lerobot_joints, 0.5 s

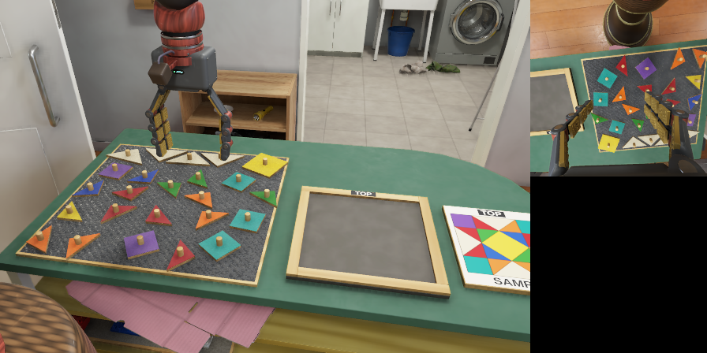R joints 16 6 25 106 0 44 -15, 500 -134 1059, -1 0 -100, 2 100 0, 102. Torso joints 287. Camera -115 -404 1430, 82 19 -55, 22 -98 -1
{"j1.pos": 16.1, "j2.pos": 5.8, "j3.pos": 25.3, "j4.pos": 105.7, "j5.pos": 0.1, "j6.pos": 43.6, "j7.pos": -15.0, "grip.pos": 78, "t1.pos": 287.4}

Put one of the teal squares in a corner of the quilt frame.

{"j1.pos": 19.0, "j2.pos": 12.9, "j3.pos": 27.5, "j4.pos": 101.2, "j5.pos": 0.0, "j6.pos": 38.3, "j7.pos": -16.2, "grip.pos": 26, "t1.pos": 287.4}
